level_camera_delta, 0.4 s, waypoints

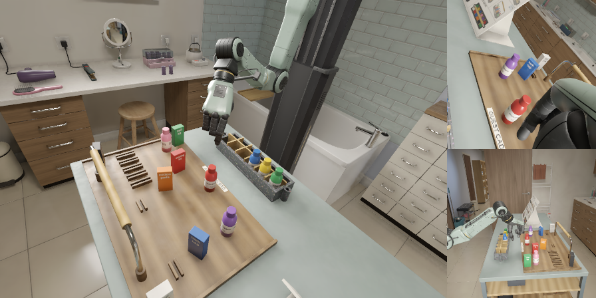R 35 401 592, 0 100 -1, -20 -1 -98, 19, tips 19 29 149, 20 83 150, 8 52 89, -14 48 79. Base. Camera 527, 7 61 79, 99 -12 0

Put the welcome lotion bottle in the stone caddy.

R340497541501462500499t500500500i500500500m500500500r500500500 B500500500
